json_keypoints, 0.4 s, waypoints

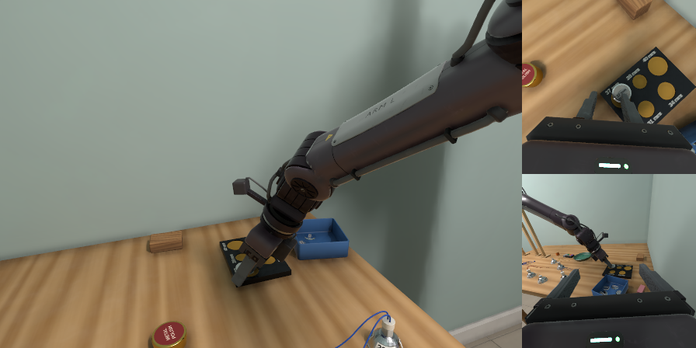R 434 -4 193, 31 95 -10, 95 -31 -3, 110. L 521 326 28, 47 12 -87, 15 -99 -5, 44. Camera 208 722 392, 54 -78 -33, -82 -57 -1
{"right": {"points": [396.9, -117.4, 204.8, 372.6, 16.5, 194.4, 495.9, -24.4, 191.1]}, "left": {"points": [464.1, 311.5, 132.9, 525.6, 294.4, 26.4, 516.0, 357.4, 29.9]}}

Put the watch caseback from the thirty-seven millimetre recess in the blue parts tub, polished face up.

{"right": {"points": [396.6, -116.8, 204.9, 372.2, 17.1, 194.4, 495.6, -23.9, 191.2]}, "left": {"points": [472.8, 309.9, 141.3, 534.5, 291.3, 34.7, 524.8, 357.3, 38.5]}}
